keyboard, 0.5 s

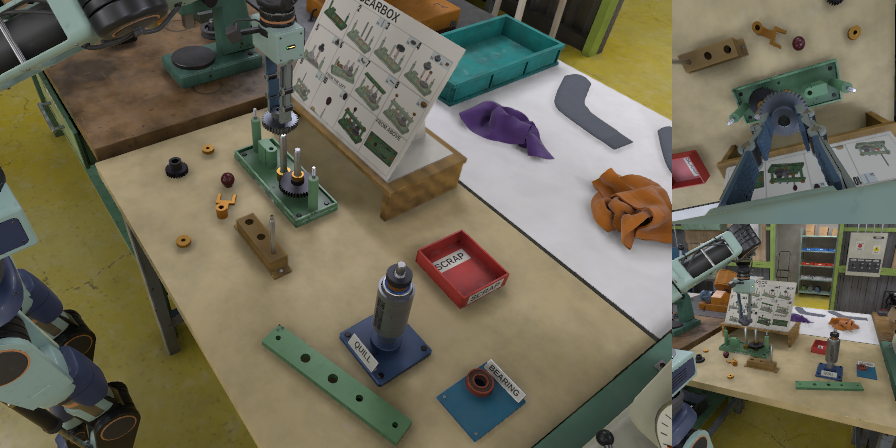R -86 615 941, -1 100 -1, -56 0 83, 34. Base. Camera 826, 3 71 70, 100 -5 0

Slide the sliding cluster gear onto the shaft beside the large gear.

> d3 f8 w7 x8
